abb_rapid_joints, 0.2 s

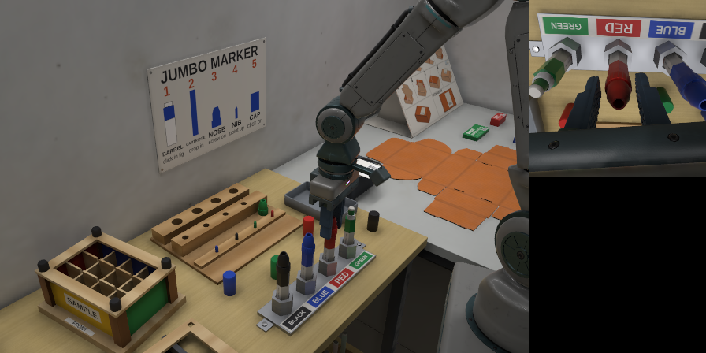R joints 40 14 28 133 -11 35 -173, 401 -85 108, 0 0 -100, 18 98 0, 33. Torso joints 511. Camera 204 667 652, 36 -79 -49, -91 -41 0
MoveAbsJ [39.6,14.0,28.1,132.5,-11.1,35.4,-172.8], vmax, fine, tool0;
g_MoveTo 33.2;
Set_torso [511.3];

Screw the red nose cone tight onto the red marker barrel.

MoveAbsJ [39.6,14.0,28.1,132.5,-10.9,35.4,-172.7], vmax, fine, tool0;
